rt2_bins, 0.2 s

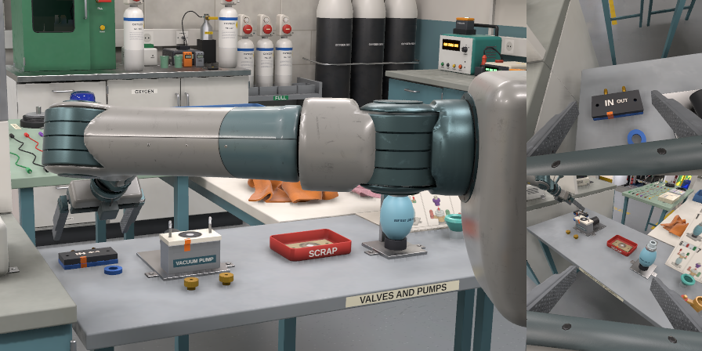R 536 -60 275, 44 74 -51, 85 -53 -3, 128. L 668 749 82, 67 32 -67, 43 -90 0, 126. Base. Camera -1016 413 568, 98 0 -22, 0 -100 2

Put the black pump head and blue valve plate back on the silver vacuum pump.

0 128 128 128 128 128 128 0 128 128 128 128 128 128 4 128 128 128
